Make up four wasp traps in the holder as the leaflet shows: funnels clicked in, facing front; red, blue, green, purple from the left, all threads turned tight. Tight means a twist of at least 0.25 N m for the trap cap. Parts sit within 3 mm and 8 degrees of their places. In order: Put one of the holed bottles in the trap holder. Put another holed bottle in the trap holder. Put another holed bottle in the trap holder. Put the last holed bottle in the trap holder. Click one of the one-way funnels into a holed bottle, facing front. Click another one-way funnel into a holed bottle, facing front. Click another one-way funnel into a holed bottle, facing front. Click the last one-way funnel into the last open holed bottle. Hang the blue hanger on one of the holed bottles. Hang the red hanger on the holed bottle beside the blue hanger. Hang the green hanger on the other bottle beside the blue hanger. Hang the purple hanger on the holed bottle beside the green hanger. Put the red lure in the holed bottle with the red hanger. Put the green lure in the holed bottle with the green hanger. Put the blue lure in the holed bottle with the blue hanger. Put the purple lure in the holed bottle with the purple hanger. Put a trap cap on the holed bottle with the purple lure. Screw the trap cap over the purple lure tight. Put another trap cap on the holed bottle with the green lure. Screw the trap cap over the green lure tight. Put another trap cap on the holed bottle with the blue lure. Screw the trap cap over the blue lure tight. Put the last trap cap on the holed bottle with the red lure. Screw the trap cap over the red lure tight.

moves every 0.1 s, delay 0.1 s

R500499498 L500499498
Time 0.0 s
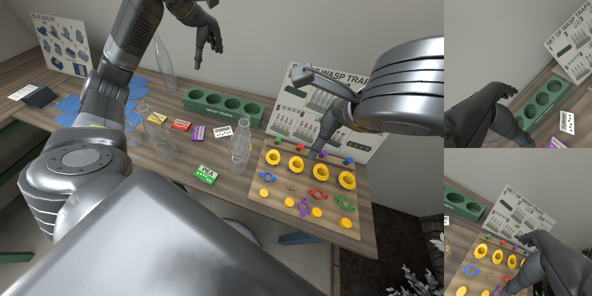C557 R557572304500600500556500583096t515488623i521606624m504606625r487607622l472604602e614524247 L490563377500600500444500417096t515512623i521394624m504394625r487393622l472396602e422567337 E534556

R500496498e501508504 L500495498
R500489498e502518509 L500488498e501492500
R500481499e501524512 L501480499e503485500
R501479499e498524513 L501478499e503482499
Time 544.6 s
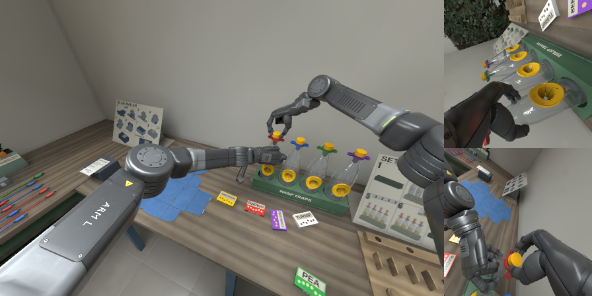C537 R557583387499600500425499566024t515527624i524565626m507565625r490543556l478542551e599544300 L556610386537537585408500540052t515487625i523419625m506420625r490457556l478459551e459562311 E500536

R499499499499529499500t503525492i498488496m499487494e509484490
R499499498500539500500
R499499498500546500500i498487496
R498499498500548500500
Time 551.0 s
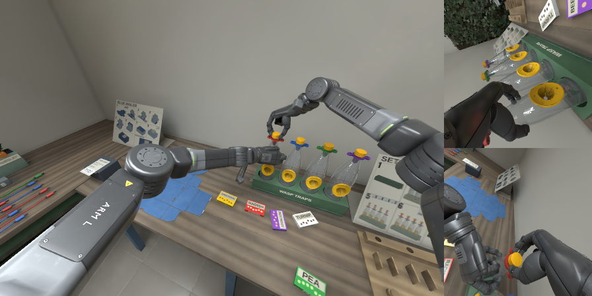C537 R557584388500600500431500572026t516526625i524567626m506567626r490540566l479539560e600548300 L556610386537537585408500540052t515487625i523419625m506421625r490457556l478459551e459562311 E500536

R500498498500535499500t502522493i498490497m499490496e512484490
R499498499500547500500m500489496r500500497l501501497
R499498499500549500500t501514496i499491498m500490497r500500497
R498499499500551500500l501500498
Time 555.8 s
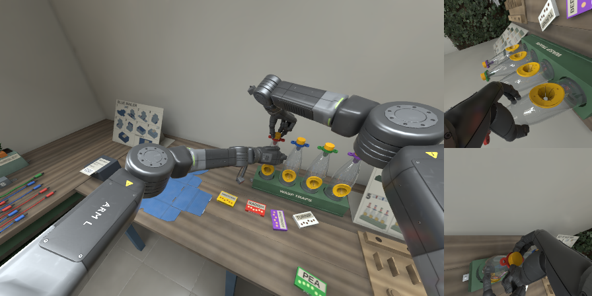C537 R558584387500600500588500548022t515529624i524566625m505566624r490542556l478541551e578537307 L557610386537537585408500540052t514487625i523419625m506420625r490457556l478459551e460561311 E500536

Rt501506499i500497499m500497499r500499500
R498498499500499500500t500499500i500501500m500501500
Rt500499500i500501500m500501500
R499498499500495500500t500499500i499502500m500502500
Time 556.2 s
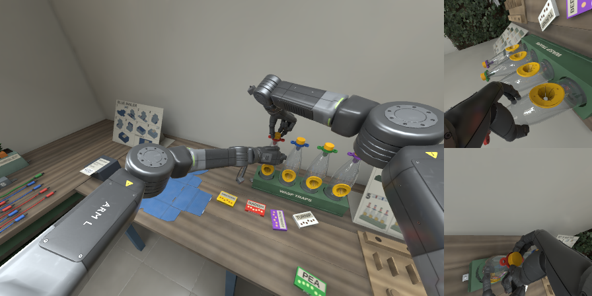C537 R557584387500600500588500548025t515527624i524567625m505566625r490542556l478541551e577537307 L556610386537537585408500540052t514487625i523419625m506420625r490457556l478459551e460561311 E500536

R500499499500477500500t500499500i500502500m500503500
R500499499500456501500t499495500i500505500m500506500r500499502l500499501e544500484
R500499498500442501500t499494500r500497503l501498503
R500498498501438501500r500499506l500498505e549507478
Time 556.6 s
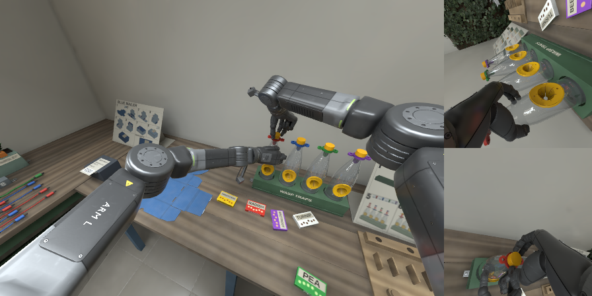C537 R558584387500600499572500570031t515524624i524570625m505570625r490542556l478541551e586536304 L556610386537537585408500540052t515487625i523419625m506421625r490457556l478459551e460562311 E500536

R499499498501440500500m501501501
R498499499501441500500r500500503l500500502
R497499499501445500500r500500502l501500502
R498498500501447501500r500500502
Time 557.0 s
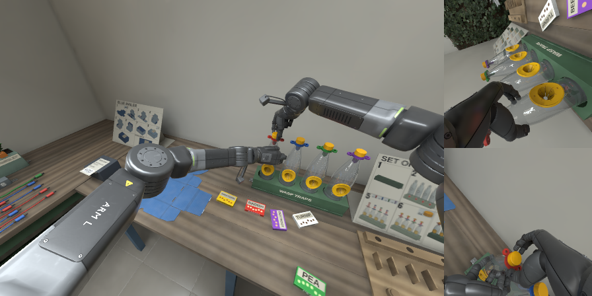C537 R557584387500600499502501600039t515520624i524573625m506573625r490540562l478539556e601540298 L556610386537537585408500540052t515487625i523419625m506421625r490457556l478459551e459562311 E500536

R498498499501456501500r500500502
R499499499501474501500r500500502l500500502
Rr500500502
R499499499500498500500
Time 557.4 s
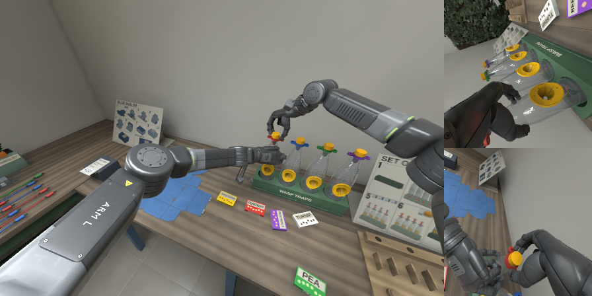C537 R557584387500600500449500586039t515520624i524573625m506573626r490540565l479539558e603547297 L556610386537537585408500540052t515487625i523419625m506421625r490457556l478459551e459562311 E500536

R499498499
hold
hold
R498498500e497495502
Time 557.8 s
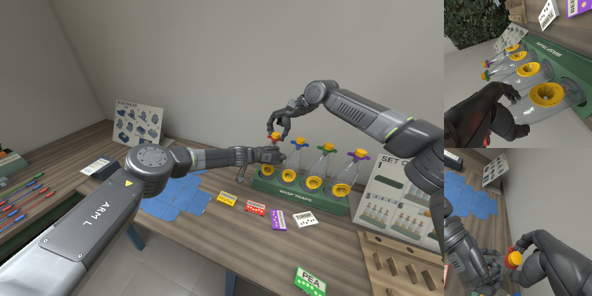C537 R557584387500600500447500585039t515520624i524573625m506573626r490540566l479539559e603547298 L556610386537537585408500540052t515487625i523419625m506421625r490457556l478459551e459562311 E500536

R497498501500500499500t500502500i500497500m500497500e495495503
R497498501t500508500i500492500m500491500
Rt500511500i500488500m500488500
Rt500510500i500495500m500494500
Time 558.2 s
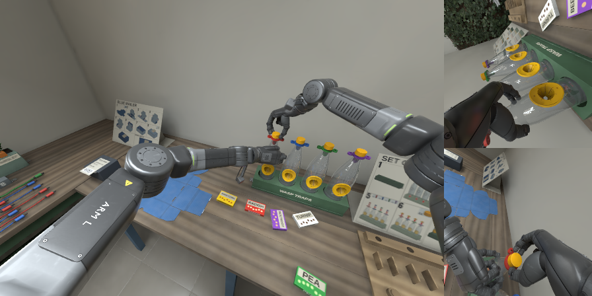C537 R557584388500600500447500585029t515524624i524568625m506568626r490540566l479539559e602545298 L556609386537537585408500540052t515487625i523419625m506421625r490457556l478459551e459561311 E500536

Rt501500500m500499499
Rt502513497i498494498m500494497r500500499l500500499
Rt503525491i498487496m499487494r500500497l501500497
Rt504534486i497482494m499483492
Rr500500497l501501497
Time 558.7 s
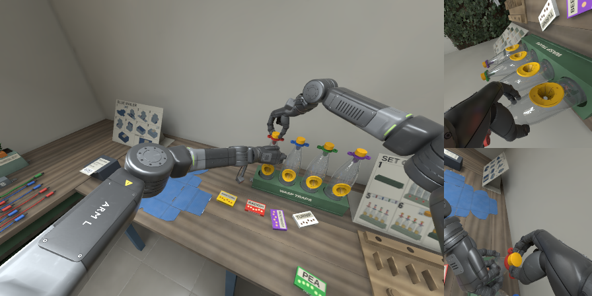C537 R557584388500600500447500585023t515527624i524565625m506565625r490540565l479539558e602545298 L556610386537537585408500540052t515487625i523419625m506421625r490457556l478459551e459561311 E500536

Rt503533486i497481493m499482492r500500497l501501498 Lt504468492i499516498
Rl500500498
Rr500500497l500500498
hold
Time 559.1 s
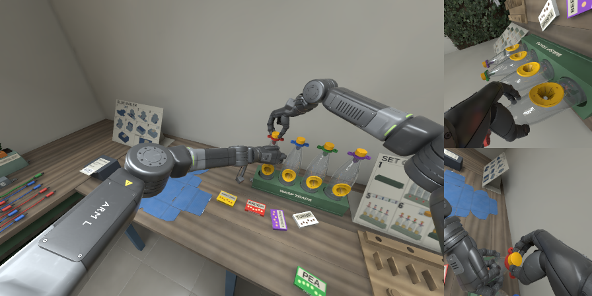C537 R557584388500600500447500585022t515528624i524565625m505564625r490540560l479540554e602545298 L556609386537537585408500540052t515487624i523419625m506421625r490457556l478459551e459561311 E500536

Rr500501497l500501498
R499498499500504500500
R499499499500510500500
R499499499500515500500r499501498l500501499
R499499499500518500500
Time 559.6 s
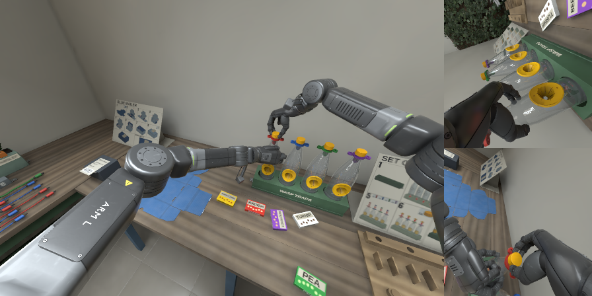C537 R557584388500600500451500587022t515528624i524565625m505564625r491541558l479541552e602545297 L556610386537537585408500540052t515487624i523419625m506421625r490457556l478459551e459561311 E500536

R499499499500518500500
R498499499500519500500m500483493r500502499l500501499
R499499499500518500500
R499499499500518500500
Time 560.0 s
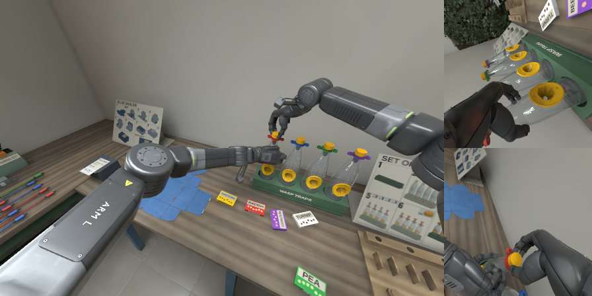C537 R557584388500600500473500596022t515528624i524564625m505564625r490542556l478542551e603543297 L556610386537537585408500540052t515487624i523419625m506421625r490457556l478459551e459561311 E500536

R499499499500518500500
R499499499500519499500
R498499499500519499500e491491504
R499499499500518500500
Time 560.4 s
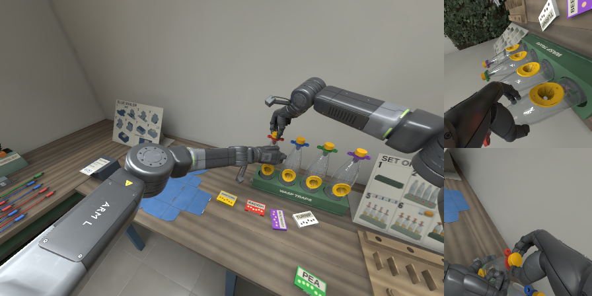C537 R557584388500600500497500600022t513528624i524564625m506564625r490543556l478542551e601540297 L556610386537537585408500540052t515487624i523419625m506421625r490457556l478459551e459561311 E500536

R499498499500518500500
R499499499500518500500
R499498499500519500500t509534486i497483494m500482492
R499498499500519500500
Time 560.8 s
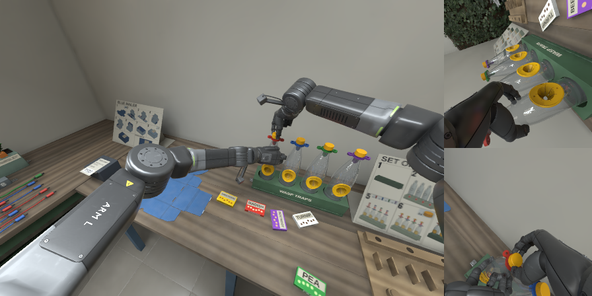C537 R557584388500600500520500598021t510528624i524563625m506564626r490543556l478542551e598538299 L556610386537537585408500540052t515487624i523419625m506421625r490457556l478459551e459562311 E500536

R499498499500519500500
R499499499500518499500t512534486
R499499498500518499500t513533487i496485494e484495507
R498498498500518500500
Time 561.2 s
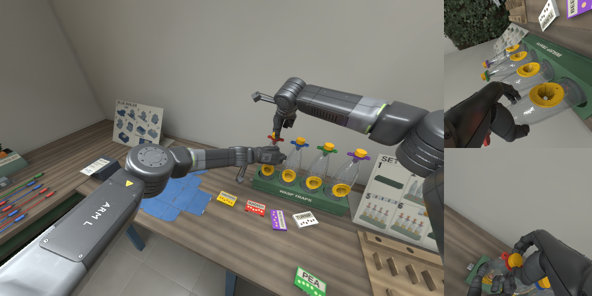C537 R557584388500600500543500590021t509528624i525563625m508564625r490543556l478542551e594537301 L556610386537537585408500540052t515487624i523419625m506421625r490457556l478459551e459562311 E500536

R498498498500519500500t512532488i497485495m498483493
R498498499500519500500
R499499499500519500500t510533487i497483494 Lt503468492
R499499499500518500500
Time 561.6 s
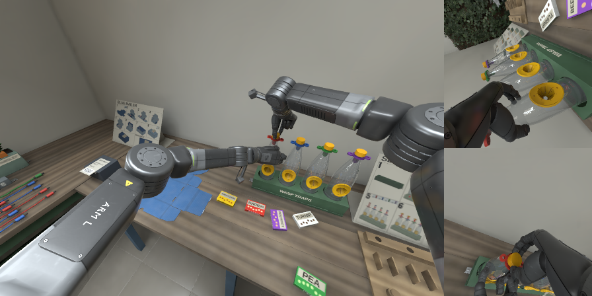C537 R557584388500600500564500577022t514527624i525564625m507564626r490543556l478542551e588536303 L556610386537537585408500540052t515487624i523419625m506421625r490457556l478459551e459561311 E500536

R499498498499518500500t506532487m498485493
R498498498499518500500
R498498499500518500500
R498498499500518499500t506533486i497482493m500485493
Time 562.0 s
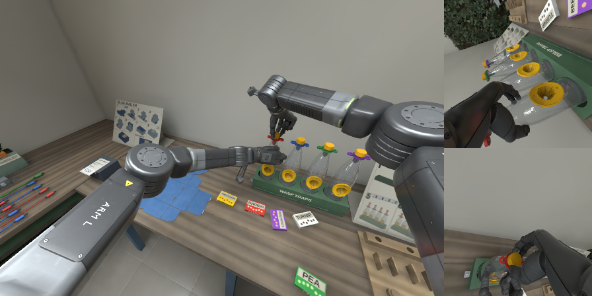C537 R557584388499600500580501560022t516527624i524564625m505563625r490543556l478542551e581536306 L556610386537537585408500540053t515488624i523419625m506421625r490457556l478459551e459562311 E500536

R499498499500519499500t508534486m501484493e474501507
R499498498500519500500
R499498498500516500500
R499499498500512500500
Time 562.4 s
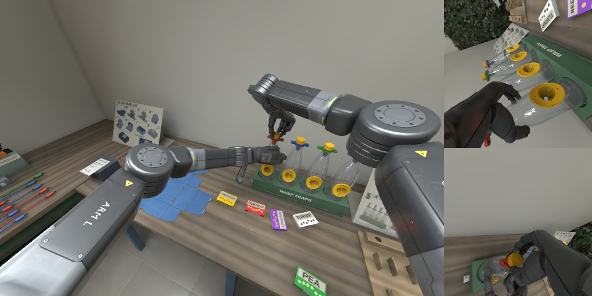C537 R557584388500600500592500540021t512527624i525564625m507564626r490543556l478542551e573537308 L556610386537537585408500540055t515489624i523419625m506420625r490457556l478459551e459562311 E500536

R499498498500509500500
R499498498500507500500t513532487i496483494
R498498499500507500500i496484494
R498498499500507500500t514531488m498484493
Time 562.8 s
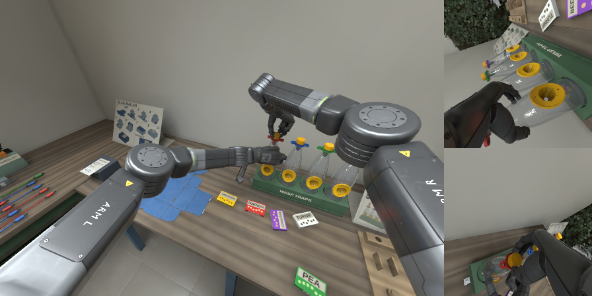C537 R557584388500600500596500527021t510528624i525563625m507564626r490543556l478542551e569538309 L556610386538537585409500540056t514491624i523418625m506420625r490457556l478459551e460561311 E500536

hold
R499498498500503500500t513531487m499483492
Rt513532487m499482492
Rt513533486i496484494
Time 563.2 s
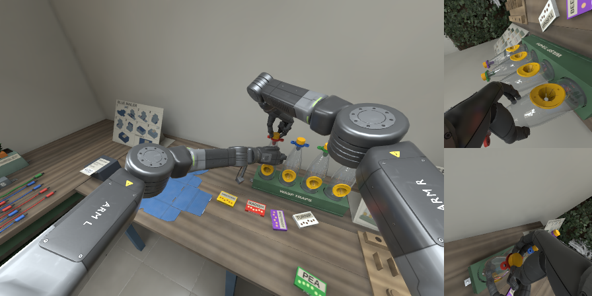C537 R557584388500600500598500522021t513528624i525563625m506565626r490543556l478542551e566538310 L557610386538537585409500540057t514491624i523418625m506420625r490457556l478459551e460561311 E500536

hold
R499498498500500500500
R499498498500494500500t513534485i497483494
R499498498500488500500t511535485
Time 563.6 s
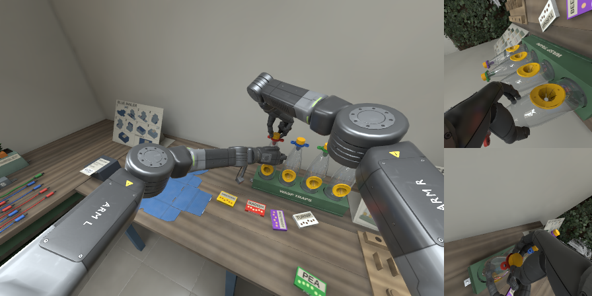C537 R557584388500600500598500522021t514528624i523563625m505564626r490543556l478542551e566538310 L556610386538537585409500541057t514491624i523418625m506420625r490457556l478459551e460561311 E500536

R500498498501483500500i498482493
R500498498501483500500t506527490i498486495m501487494
R499499498500488500500t500509498i499495499m501496499
Rt497500500i499500500m500501500
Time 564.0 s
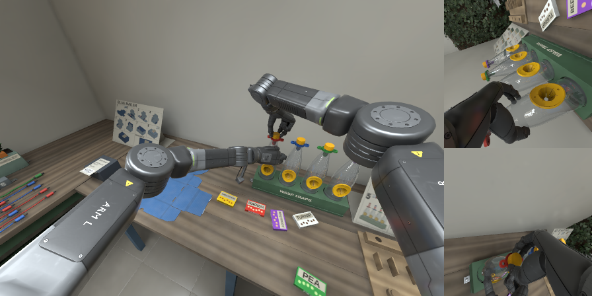C537 R557584388500600500592500540021t520528624i524564625m505563625r490543556l478542551e574537308 L556610386537537585408500540057t514491624i523418625m506420625r490457556l478459551e459562311 E500536

R498499499500498500500t497499500i499501500m499502500 Lt505465493i499516498m500515496
R498499500500495500500t498499500i500501500m499502500
R499499499500477500500t499498500i500502500m500503500e523494492
R500498499500457500500t498496500i500505500m500506500r500499501l500499501
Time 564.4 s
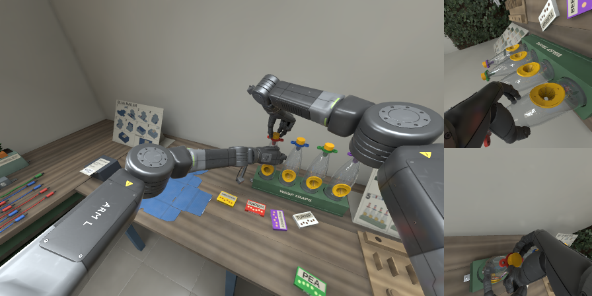C537 R557584388500600500588500547026t518525625i523567626m504565626r490543556l478542551e576537308 L556610386537537585408500540056t515490624i524418625m506420625r490457556l478459551e460562311 E500536

R501498497500443500500t498494499i500507499m501509499r500499502l501497503
R500499498500439501500t498496500m502506500r500498506l501497504
R499499498500440501500r500499504l501499505e543511479
R498499499501443501500t499500500i500501500m501500500r500499507l500500503
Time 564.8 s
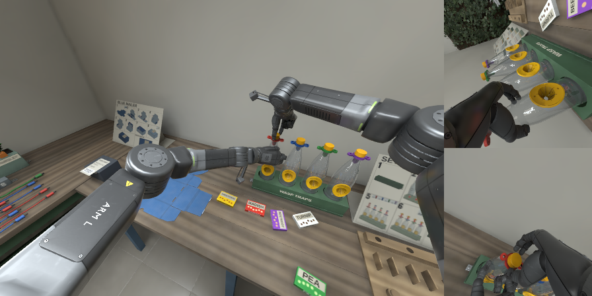C537 R557584388500600499544500590039t516520624i523573625m505574625r490542558l478540553e593537301 L556610386537537585408500540053t515487624i524418625m506420625r490457556l478459551e459562311 E500536

R498498499502459500500r500499505l500500502
Rr500499503l500500502
Rr500500502
Rl500500502
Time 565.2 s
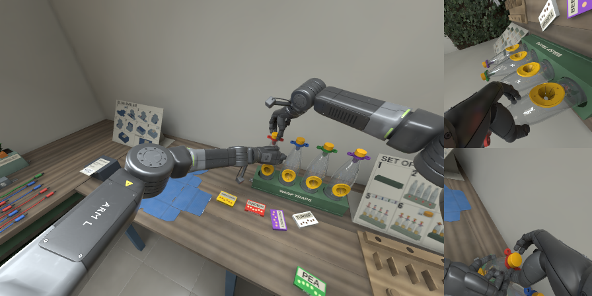C537 R557584388500600501490499599039t515520624i523574625m506574625r490540565l478539557e602540297 L556610386537537585408500540053t516487624i524418625m506420625r490457556l478459551e459562311 E500536

hold
Rl501500501
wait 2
R498498499499499500500
Rt500502500i500498500m500497500
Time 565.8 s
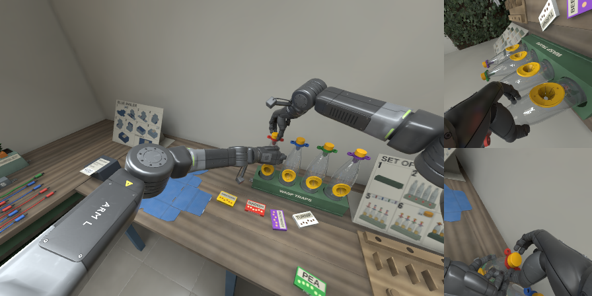C537 R557584388500600501490499599039t515520624i523574625m506574625r490541566l479539559e602541297 L556610386537537585408500540053t516487624i524418625m506420625r490457556l478459551e459562311 E500536

R497498499t500508500i500493500m500492500
Rt500511500i500489500m500488500
Rt499510500i500490500m500495500
Rt500498500i500496500m500500499
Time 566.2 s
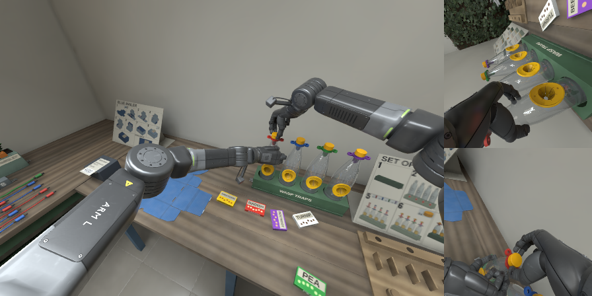C537 R556584388500600500489500599027t515526624i523567625m506567626r490541566l479539559e602541297 L556610386537537585408500540053t516487624i524418625m506420625r490457556l478459551e459562311 E500536

Rt500507498i500499499m500495498r500500499
Rt502521493i499493497m500488495r500500497l500500498
Rt502527491i498490496m500487495 Lt502468493i498517498m500516496
Ri498489497r500500497l501500497
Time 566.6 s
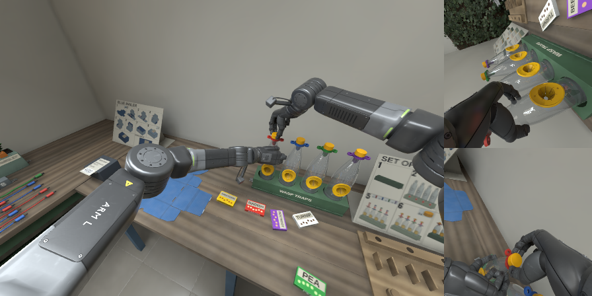C537 R556584388500600500489500599024t516526624i524565625m506565625r490541565l479539559e602541297 L556610386537537585408500540053t516487624i524418625m506420625r490457556l478459551e459562311 E500536

Rm499487495r500500497
Rt502526491i499488497m499486495r500500497l501500498
Rr500500497l500500498
Rt502527490i498488496r500500497l500500498
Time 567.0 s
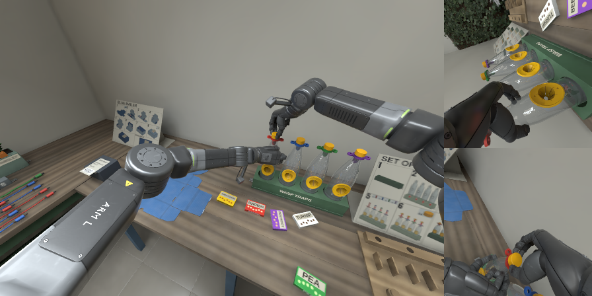C537 R556584388500600500489500599022t516528624i524565625m506565625r490540561l479540555e602541297 L556610386537537585408500540052t515487624i523419625m506421625r490457556l478459551e459562311 E500536

Rt502528490i498488496m500486494l500500498
R499499498500504500500t502529489i498487496r500501497l500501498
R499499498500511500500m500485494
R499499498500517500500t503530488i498487495l500501499
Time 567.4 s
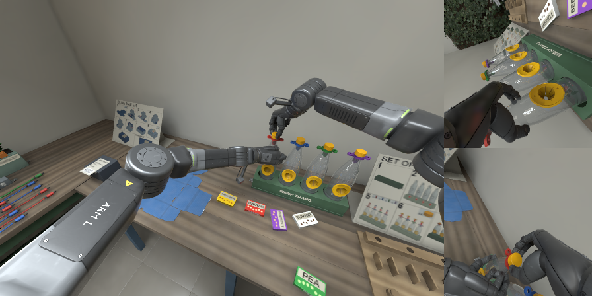C537 R556584388500600500490500599022t516528624i524565625m506565625r491540558l479540553e602541297 L556610386537537585408500540052t515487624i523419625m506421625r490457556l478459551e459562311 E500536

R499499498500519500500i497486495m499484493r499501499l500501499
R499499499499519500500
R499499499499519499500t507533486i497486495m499482492r499501499l500501499e487492506
R499499499500519499500r500501499
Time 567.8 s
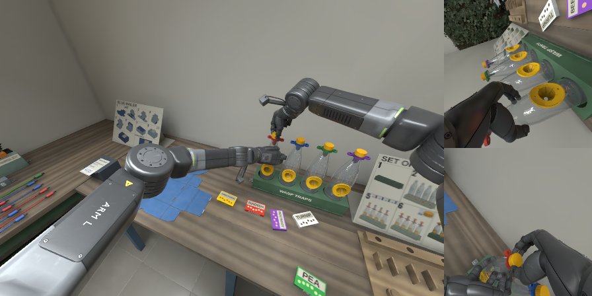C537 R556584388499600500512500599022t512528624i524564625m506566626r490542557l478541551e599539298 L556610386537537585408500540052t515487624i523419625m507421625r490457556l478459551e459562311 E500536

R499499498500519499500t511533486
R499499498500517500500m498481491
R500499498499513500500
R500499499500509500500t516533487m498480491r500501500
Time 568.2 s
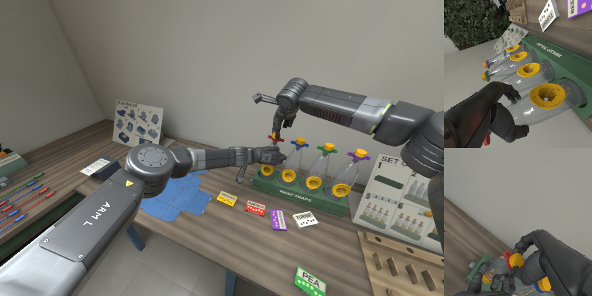C537 R556584388500600500535500594021t508529623i524562624m507567626r490542556l478542551e595537300 L556610386538537585409500540052t514487624i523419625m507421625r490457556l478459551e459562311 E500536

R500499499500507500500
R498499498500498500500t518533486 L499499498500500500500
R498499498t519534486
Lt506468493i499515498m499515496
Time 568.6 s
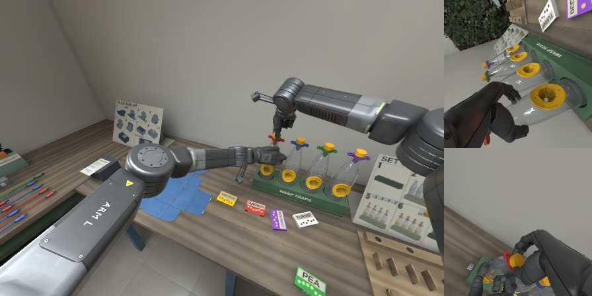C537 R556584388500600500541500591021t507529623i524562624m507566625r490543556l478542551e594536301 L556610386538537584409500541052t513487624i523419625m507421625r490457556l478459551e459561311 E500536

Rt519534485m498480491
hold
R499499499500498500500t520534485
R499499499500493500500
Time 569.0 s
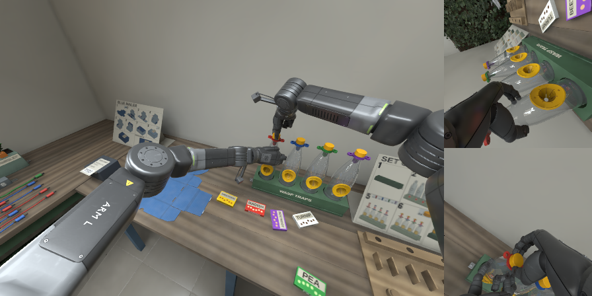C537 R556584388499600500538500592021t509528623i524562624m505566625r490543556l478542551e595537300 L556610386539538584409500542052t514488624i524419625m506421625r490457556l478459551e460561311 E500536

R500499499500488500500
R499498499500486500500
R499498499500486500500
R498499499500486500500
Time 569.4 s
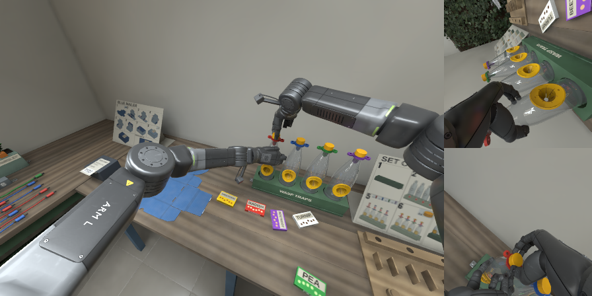C537 R557584388500600500525500597021t514528624i524563624m505565625r490543556l478542551e598538299 L556610386539538584409500542052t514488624i524420625m506421625r490457556l478459551e460561311 E500536

R498498499500489500500t507518495i498492498m500491497
R498498499500493500500t497500500i500499500m500501500
Rt497499500i500500499m500502500
R499499499500499499500t498499500i500501500m500502500
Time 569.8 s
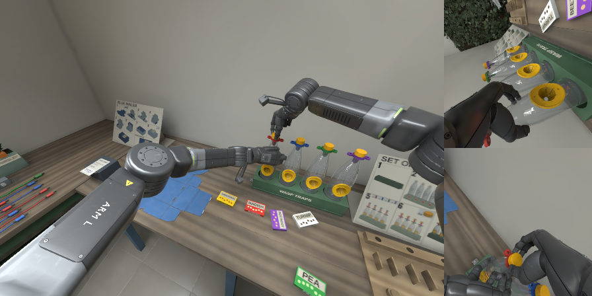C537 R556584388499600500509500600023t516527624i524565625m504565625r490543556l478542551e600540298 L556610385539538584409501541052t515488624i524419625m506421625r490457556l478459551e459561311 E500536

R499499499500494499500t500499500i500502500m500502500
R499499499500484499500t500498499i500502500m500503500e505503497
R499499499500482500500t500493499i500508500m501507500r500498503l500499503
R500498499501488500500t501494500i500507501m501505500r500497504
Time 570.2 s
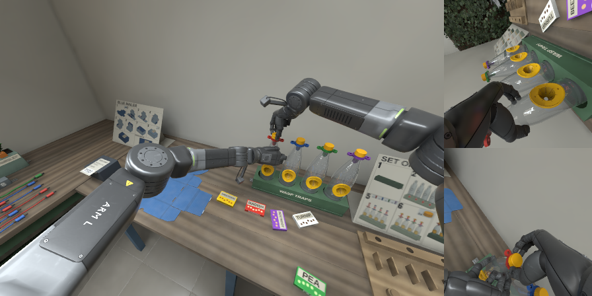C537 R556584388500600500500500600028t514524624i524567625m504568625r490543556l478542551e601540298 L557610386538538585409500541052t515488624i523419625m506421625r490457556l478459551e460561311 E500536

Rt501497501m501503500r500498507l501498506
Rm501501500l500499503
Rr500500504l500500503
Rr500500502l500500502
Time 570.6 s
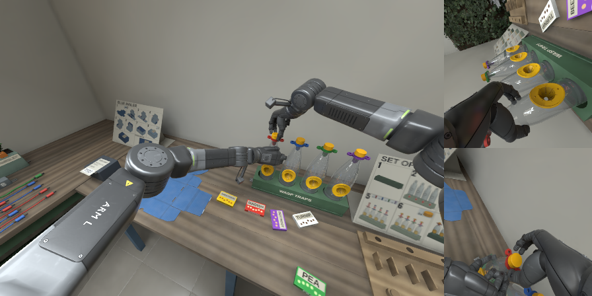C537 R556584388500600500489500599039t515519625i524574626m506573625r490540563l478540556e602541297 L556610386538538585409500541052t515488624i523419625m506421625r490457556l478459551e459561311 E500536

Rr500500502
Rr500500502
Rl500500501 L499499499
hold
R499499498499500501500
Rt500504500i500496500m500497500l501499501
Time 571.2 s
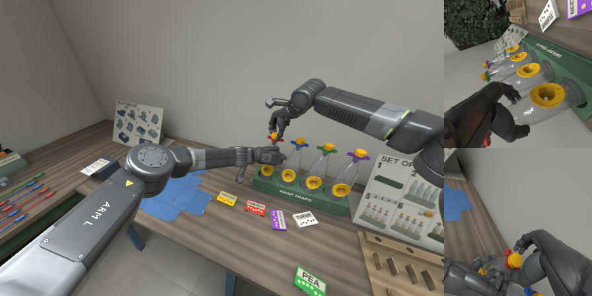C537 R556584388500600500489500599039t515520625i524574626m506574625r490540566l478540559e602541297 L556610386538538585409500541052t515488624i523419625m506421625r490457556l478459551e459561311 E500536

R499499498t500510500i500491500m500491500
Rt500507500i500493500m500493500
Rt501510498i499494499m500495499r500500499l500500499
Rt502522493i498490497m500491496r500500497l500500497
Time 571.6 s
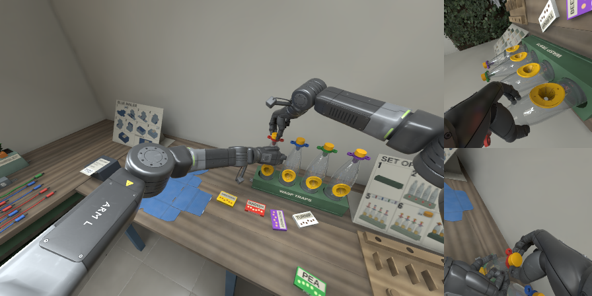C537 R556584387499600499489501599026t515526625i524567626m506568626r490540566l479539560e602541297 L556610386538538585409500541052t515488624i523419625m506421625r490457556l478459551e459561311 E500536

Rt504533486i498484494m499485493
Rt504533486i498483494m499484493r500500497l501501497
Rt503530488r500500497
Rt501522492i498487496m501488495r500500497l501501498
Rr500500497l500500498
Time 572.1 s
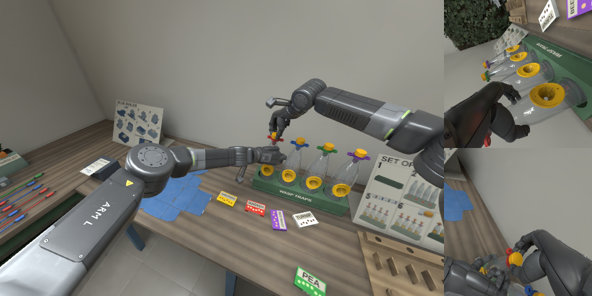C537 R556584387499600499489501599022t515530624i524566625m505567625r490540562l479540556e602541297 L556610386538538585409500541052t515488624i523419625m506421625r490457556l478459551e459561311 E500536

Rr500500497l500500498
Rt502524492m499488496l500500498
R499497499500503500500r500501497l500501498
R499497499501510499500
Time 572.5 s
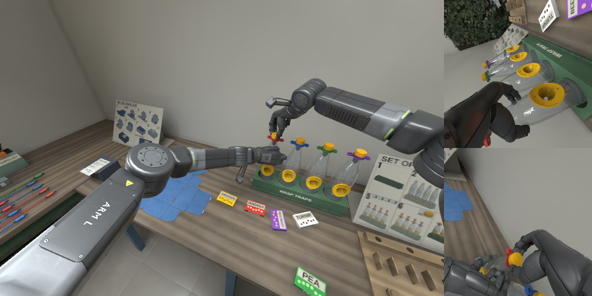C537 R556584387499600499489501599022t515529624i524565625m506567625r490540559l479540553e602541297 L556610386538538585409500541052t515488624i523419625m506421625r490457556l478459551e459561311 E500536

R499497498501515499500
R499497498501518499500r499501499l500501499
R499498498500519500500
R499498499500519500500t506527490i497487496m500486494r499501499
